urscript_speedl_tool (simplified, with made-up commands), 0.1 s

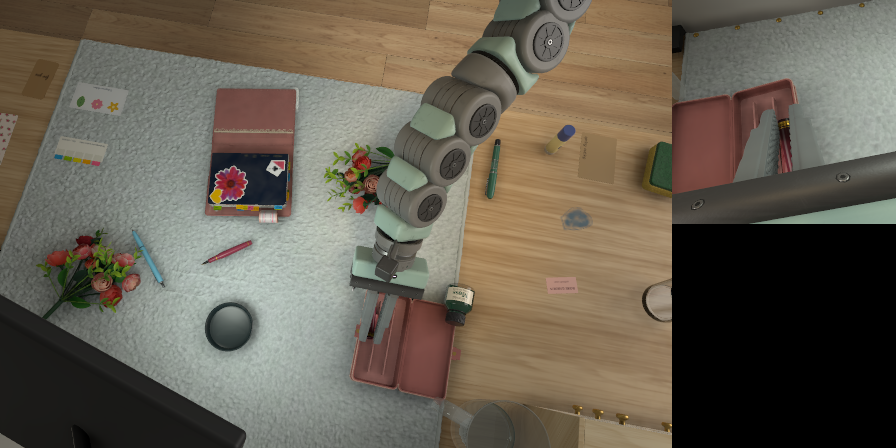R 53 809 43, -19 67 -72, -98 -9 18, 12. Base. Camera 891, -1 96 27, 100 1 0

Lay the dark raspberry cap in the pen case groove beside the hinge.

speedl(in_tool([0.013, -0.132, 0.050, -0.07, 0.12, 0.01]), a=5)
rq_move(235)
set_base([0.000, 0.000, 0.00])
